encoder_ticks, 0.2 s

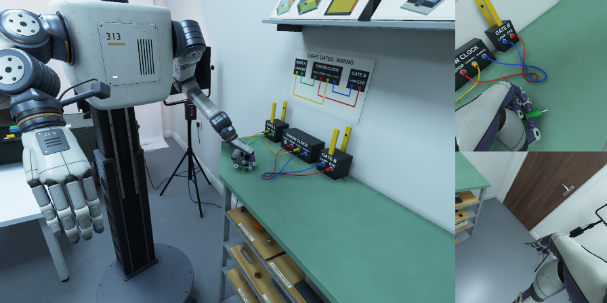R joints 40 65 -41 136 -135 84 -122, 456 -252 261, 0 0 -100, 100 0 0, 96, tips 15 -12 123, 21 106 124, 4 106 125, -13 107 122, -28 104 102. L joints -57 23 12 127 -9 -42 78, 232 378 1, 19 -17 -97, -66 -75 0, 0, tips 18 -35 106, 20 -56 108, 6 -43 67, -10 -40 60, -21 -39 54. Torso joints 843. Base. Camera 860 -307 546, -65 61 -45, 67 74 5
2498,2790,1576,3591,517,3008,659,96,15,-12,123,21,106,124,4,106,125,-13,107,122,-28,104,102,1398,2304,2183,3489,1944,1574,2931,0,18,-35,106,20,-56,108,6,-43,67,-10,-40,60,-21,-39,54,843,0,0,2048

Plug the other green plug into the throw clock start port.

2498,2790,1576,3591,517,3008,659,96,15,-12,123,21,106,124,4,106,125,-13,107,122,-28,104,102,1382,2313,2197,3522,1961,1554,2928,0,19,-39,104,20,-52,106,6,-43,64,-10,-40,58,-21,-40,53,843,0,0,2048
